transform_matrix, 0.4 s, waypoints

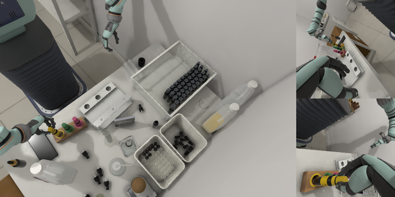R 566 -109 136, 29 19 -94, -54 84 0, 11, tips 13 25 104, 21 47 106, 5 50 106. L 425 325 181, 30 9 -95, -23 97 2, 38, tips 12 -14 104, 20 -65 105, 6 -65 105. Base. Camera 917 9 928, -23 32 -92, 66 74 9
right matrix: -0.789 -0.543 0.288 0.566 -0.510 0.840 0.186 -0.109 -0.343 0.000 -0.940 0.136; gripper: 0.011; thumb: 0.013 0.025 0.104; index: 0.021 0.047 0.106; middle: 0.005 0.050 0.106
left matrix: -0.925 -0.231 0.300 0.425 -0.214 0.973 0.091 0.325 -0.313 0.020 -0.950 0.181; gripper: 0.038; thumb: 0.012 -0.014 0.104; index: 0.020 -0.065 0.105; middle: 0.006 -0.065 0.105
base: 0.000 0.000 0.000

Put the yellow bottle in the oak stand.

right matrix: -0.788 -0.543 0.291 0.565 -0.511 0.840 0.184 -0.108 -0.344 -0.004 -0.939 0.133; gripper: 0.000; thumb: 0.014 0.036 0.101; index: 0.019 0.042 0.104; middle: 0.005 0.044 0.103
left matrix: -0.924 -0.240 0.299 0.424 -0.223 0.971 0.088 0.325 -0.312 0.015 -0.950 0.181; gripper: 0.039; thumb: 0.011 -0.013 0.106
